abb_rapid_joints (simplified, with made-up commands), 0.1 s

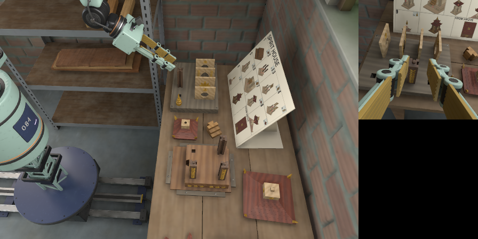R joints -33 42 140 33 -50 1, 702 272 189, 75 -1 -66, -1 -100 0, 38. Torso joints 202. Camera 812 -578 941, -5 59 -81, 100 6 -2
MoveAbsJ [-33.1,42.0,139.7,32.7,-50.3,1.2], v10, fine, tool0;
g_MoveTo 38.1;
Set_torso [202.4];

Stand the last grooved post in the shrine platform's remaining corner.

MoveAbsJ [-33.3,43.0,138.6,32.3,-49.8,1.4], v150, fine, tool0;
